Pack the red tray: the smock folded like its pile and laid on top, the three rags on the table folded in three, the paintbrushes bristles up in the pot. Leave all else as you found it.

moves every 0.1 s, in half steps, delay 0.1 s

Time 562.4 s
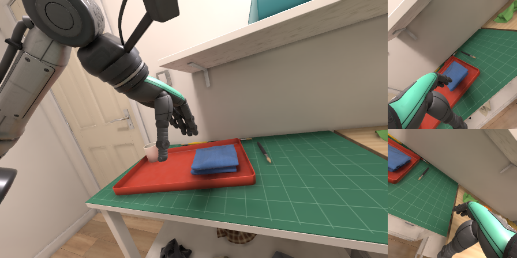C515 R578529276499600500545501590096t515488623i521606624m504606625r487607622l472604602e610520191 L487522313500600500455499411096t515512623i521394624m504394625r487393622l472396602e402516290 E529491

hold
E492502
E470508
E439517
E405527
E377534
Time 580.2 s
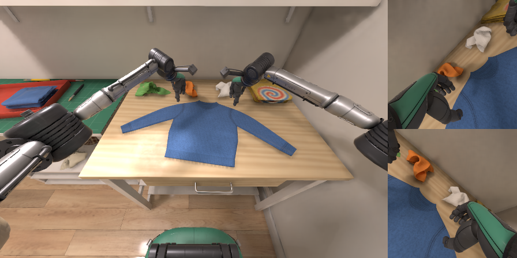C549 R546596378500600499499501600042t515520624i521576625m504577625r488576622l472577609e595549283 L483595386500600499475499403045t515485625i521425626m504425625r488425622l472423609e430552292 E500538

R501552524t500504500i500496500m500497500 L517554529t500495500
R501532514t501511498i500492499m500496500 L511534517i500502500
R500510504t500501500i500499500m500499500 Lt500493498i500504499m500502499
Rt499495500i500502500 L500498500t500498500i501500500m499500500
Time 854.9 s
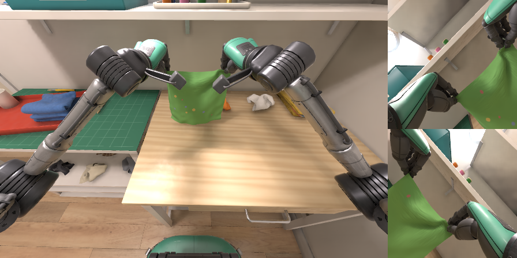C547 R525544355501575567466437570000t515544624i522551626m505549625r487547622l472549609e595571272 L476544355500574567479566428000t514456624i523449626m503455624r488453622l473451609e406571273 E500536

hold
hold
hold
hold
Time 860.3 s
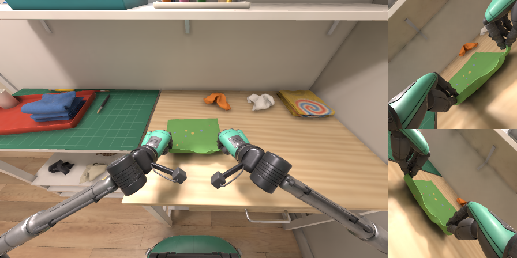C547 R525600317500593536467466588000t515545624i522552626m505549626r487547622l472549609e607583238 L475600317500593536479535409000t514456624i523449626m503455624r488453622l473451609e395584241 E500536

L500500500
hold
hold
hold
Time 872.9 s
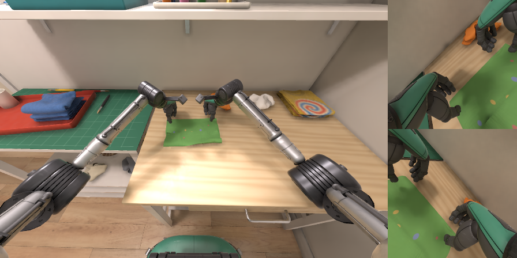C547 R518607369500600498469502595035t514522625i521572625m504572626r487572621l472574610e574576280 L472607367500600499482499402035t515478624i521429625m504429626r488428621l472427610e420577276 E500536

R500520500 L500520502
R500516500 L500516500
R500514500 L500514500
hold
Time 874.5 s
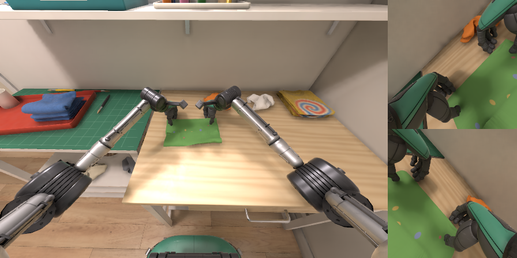C547 R518612370500600499469500595035t514522624i521572625m504572626r487572621l472574610e573578279 L473611368500600500482500402034t514478624i521429625m504429625r488428621l472427610e421579276 E500536

Rr500496500l500496500 Li500504500
Ri500495500m500496500r500496500l500495500 Li500504500m500504500r500505500l500505500
Rt501504500i500495500m500496500r500496500l500494500 Lt501495500i500505500m500504500r500505500l500506500
Ri500495500m500496500r500496500l500494500 Lt501495500m499504500l500506500
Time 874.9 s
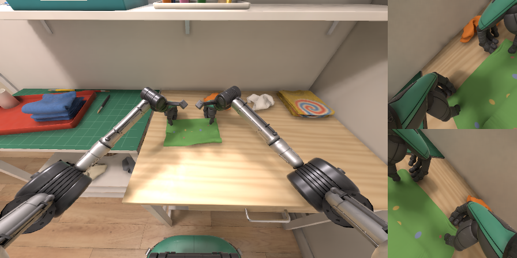C547 R518612370500600499469501595027t514524624i521566625m504565625r487567621l472568610e573578279 L473611368500600500482500402028t514476624i521434625m505434625r488434621l472433610e421579276 E500536

Rt501504500i500495500m500496500r500496500l501494500 Lt501494500i500505500m499504501r500505500l500506500
Rt501504500i500495500m500496500r500496500l501494500 L498510502t501494500i500505500m500504501r500505500l500506500
Rt501505500i500495500m500496500r500496500l500494500 Lt501493500i500505500m500505500r500505500l500506500
Ri500495500m500496500r500496500l500494499 Lt501493500i500505500m500506500r500505500l501506500
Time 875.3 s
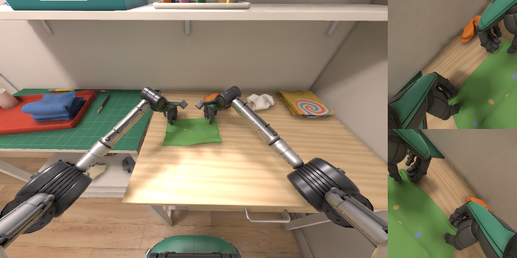C547 R518612370500600499469501595019t515526624i521560625m504560625r487561621l473560610e573578279 L473611368500600500482500402018t514472625i521440625m504439626r488440621l472441610e421579276 E500536

Rt500506500i500495500m500496500r500496500l500494499 Lt501492500i500505500m500506500r500505500l501506500
Rt500506500i500495500m500496500r500496500l500494500 Lt501492499i500505500m500506500r500505500l500506500
Rt500506500i500494500m500496500r500495500 Lt501491499i500506500m500506500r500505500l500506499
Rt501507499i500494499m500495500r500495500l500495500 Lt501491499i500506500m500506500r500505500
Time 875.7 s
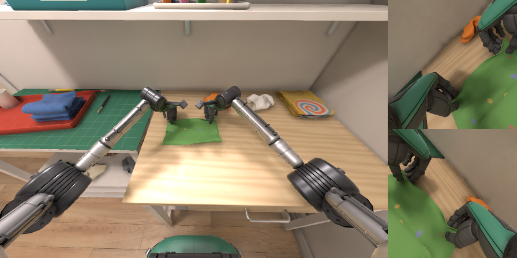C547 R518611370500600499469501595009t514530625i521554626m504555625r487556621l472553609e573578279 L473611368500600500482500402006t514466625i521446626m504446626r488447622l472448610e421579276 E500536

Rt501507499i500493498m500495500r500495500 Li500506499m500506500r500505500
Rt501503500m500495500r500495500 Lt501492497m500503498r500504500
Rt500502500m501494500r500495500 Lt503478492i499511495m501507496
Rt501514497i499496499m501496498 Lt504467486i498516493m501510495
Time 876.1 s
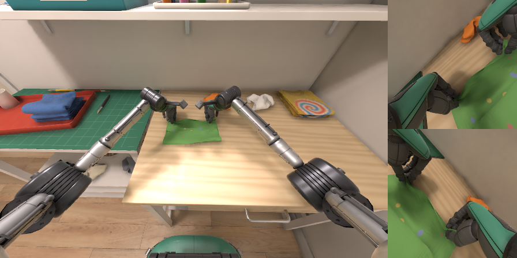C547 R518611370500600500469500595003t515532625i521547624m503552626r487551621l472549609e573578279 L473611368500600501482501402000t514465626i521450626m504449626r487452622l472451609e421579276 E500536

Rt503526491i498490496m501493496 Lt505464484i497518492m501512495
Rt504534485i498485493m501490494
Rt504532485
hold
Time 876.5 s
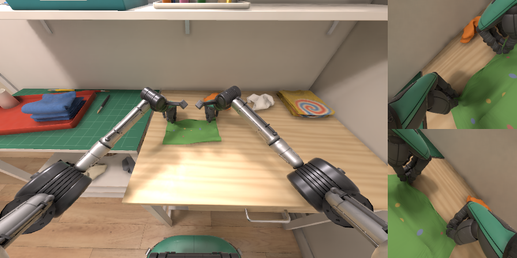C547 R518612370500600500469500595000t515537624i520547625m505550626r487547621l472549609e573578279 L473611368500600501482501402000t514462625i523451625m502451626r487453622l472451609e421579276 E500536

Ri499484492
hold
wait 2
R500498498502500498500 L496500498500500500500
R500488494 L496488494502500500500
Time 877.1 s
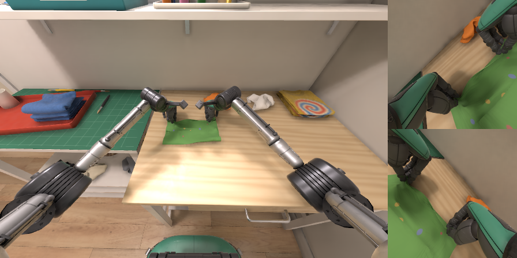C547 R518611370500600500469500595000t515538624i520548625m505548625r487547621l472549609e573578279 L473611368500600501482501402000t514462625i523451625m502451626r487453622l472451609e421579276 E500536

R500478492504500500500 L496478494504498500500t506466484
R502470492506500500500 L498472492506500500500
R502472492 L499472490t506465484i496518491m503511494
R500474492504500500500e512492499 L500474492504500500500
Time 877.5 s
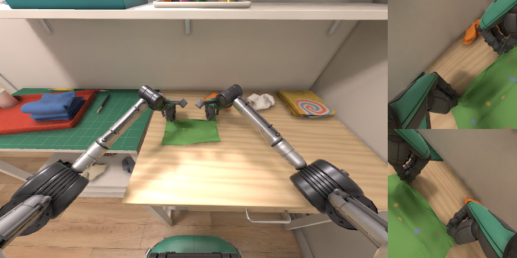C547 R518607368500600504469497595000t515540623i520548625m505548625r487547621l472549609e576578277 L472606366500600504482504402000t513461625i523451625m502450626r487453622l472451609e419578274 E500536

R498474494504500500500 L500474494504500500500
R500474494504500500500 L500476494504500500500
L500484496
R500494498
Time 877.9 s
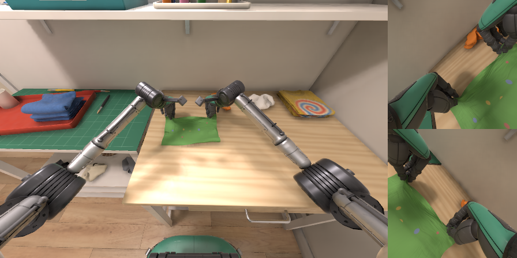C547 R518602367500600506470494595000t515540623i520548625m505548625r487547621l472549609e577577278 L473602365500600506482506402000t513460625i522450626m501450626r487453622l472451609e418578274 E500536

hold
L500500500
R500496496502500500500 L500496496502500500500
R501480480508502500500 L501480482510502499500
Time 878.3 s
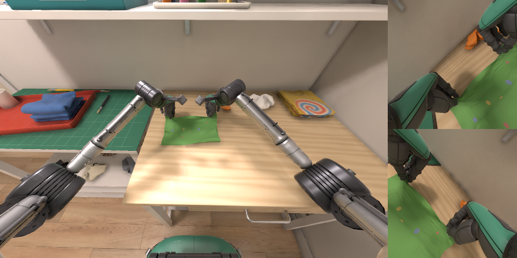C547 R518601367500600506469494595000t515540623i520548625m505548625r487547621l472549609e577577277 L473601365500600507482507402000t513460625i522450626m501450626r487453622l472451609e417578274 E500536

R504462462516506499500 L500462468516504499500
R506452454520506499500 L502452460518506501500
R504450452520504499500 L502450460518506501500e465498482
R502450456518504499500 L500452462520504499500
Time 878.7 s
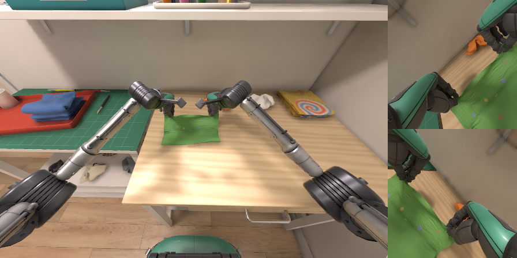C547 R519592359500598520473481594000t515540623i520548625m505548625r487547621l472549609e584580272 L473592358500598520479519404000t513460625i522450626m501450626r487453622l472451609e411579270 E500536

R500448460518504499500 L498450464520504499500
R500444464520502499500 L498446466520502499500
R500444464520500499500 L498444466520500499500
R500444466520500499500 L498444466520500499500
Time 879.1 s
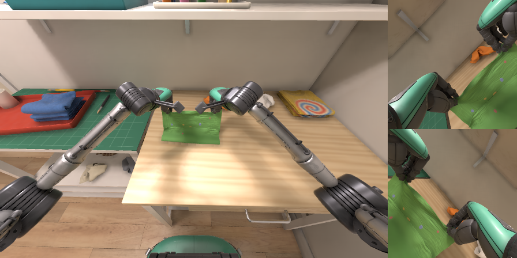C547 R519582352500595532475469592000t515540623i520548625m505548625r487547621l472549609e587580269 L474582352500594533477532408000t513460625i522450626m501450626r487453622l472451609e407579267 E500536

R498442468520500499500 L498444468520500499500
R499442472520500499500 L497442472520500499500
R497442476520500499500 L499440476520500499500
R499440478520500497500e510488503 L499440478520500501500
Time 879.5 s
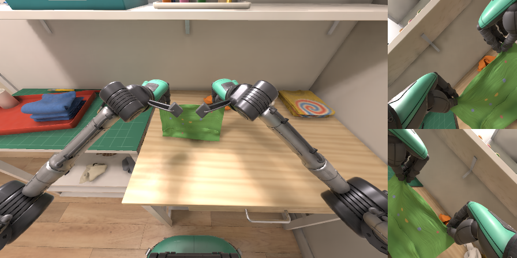C547 R519568346500588548475454585000t515540623i520547625m505548624r487547621l472549609e590580267 L474568346500588548478547415000t513460625i522450626m502450626r487453622l472451609e404578264 E500536

R499438482520500497500e510486505 L499438482520500501500
R499436486520500499500e506488508 L499436486520500499500
R499436490520500499500e503488512 L499436490520500499500
R500436492516500499500 L500438492516500499500
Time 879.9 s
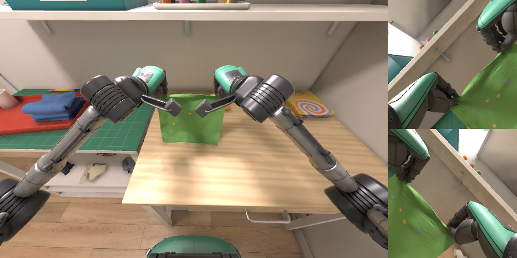C547 R519554343501580560475442577000t515540623i520547625m505548624r487547621l472549609e592577269 L474554343500580561477559423000t513460625i522450626m502450626r487453622l472451609e403576265 E500536

R500436496512500499500 L500436496512500499500
R500436498510500499500 L500434498510502499500e505476526
R500440498508500500500 L500438498508502500500e505474526
R500460498 L500460498
